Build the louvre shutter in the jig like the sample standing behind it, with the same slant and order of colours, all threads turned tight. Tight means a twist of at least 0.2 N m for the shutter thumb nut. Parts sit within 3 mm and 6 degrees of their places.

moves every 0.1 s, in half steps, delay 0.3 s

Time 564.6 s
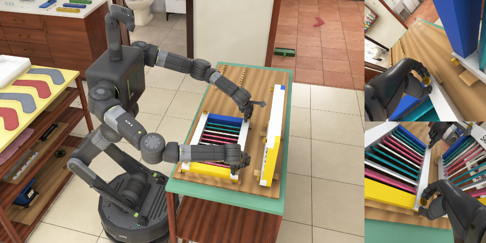C539 R556773507500600501548499588028t515525624i524568625m506568625r490541566l479539560e470718485 L582773599500600500459500409028t515475624i524432626m506432626r490460566l478461560e521721637

R497498501500506500500t500503500i500498500m500497500 L499498502500506500500t500497500i500504500m500504500
R497496501500512500500t500505500i500496500m500495500 L499496502500512500500t500495500i500506500m500505500
R497496501500516500500 L497496501500514500500i500506500m500506500
R497496501500520500500t500504500i500496500m500496500 L497498501498520499500t499496500m500501500
R497498501500544500500t501505499i499498500m500497499 L497498501498546499500t500496499i499503499m500503498e505496549
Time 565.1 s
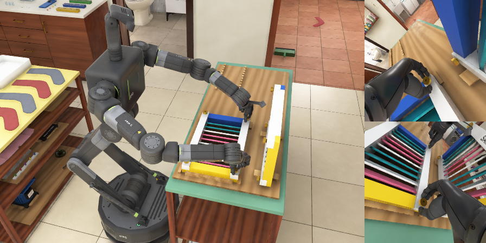C539 R556773507500600500550499587026t515526624i524567625m506567625r490541566l479539560e470718485 L582773599500600501457501410025t516474624i524434626m506434626r490460566l478461560e521721637

R498498499500570500500t502517495i498493498m499492497r500500497l500500498 L497498501500574500500t501486496i499508497m500508496r500499498l501499498
R497498501500582500500t504527490i498488496m499488494 L497498501500588500500t502479493i498511496m500512495r500500497
R499496502500582500500t504524491i498489496m499489495r500500497l501500497 L497498501500588500500t501481494m500510496l501500497
R499496504501578498500i498487496m500489496r500500497l501501497 L497496501500584500500m500510496r500500497l501500497e492490578
R499496504501578498500t503521492i498488496 L499496502500582500500t501483494r500500497
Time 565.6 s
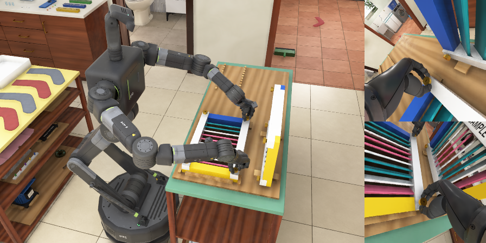C539 R555773507500600500578500563019t514531624i524565625m506564625r490541565l479539559e463717478 L582773599500600500426501433018t516470624i524437625m506436625r490459565l479461559e522721648

R499496502503582499500t503521493m500491497r500500497l500500498 L497496501500584500500i499510497m500509497r500500497l500500498
R501496503502584501500t504519494i498489497r500500497l500500498 L497498501498586499500t500484495i499509497r500500497l500500498e486488565
R501496503500586500500t504518494i498490497m500492496l500500498 L498496499498592499500l500500498
R501496503500588500500t504517495i499491498m500493497r500501497l500501498 L500496500500594500500t500485496r500499497l500499498e489478545
R500496500500588500500t504516495i499493498l500501498 L500498500500592500500m500508497l500499498
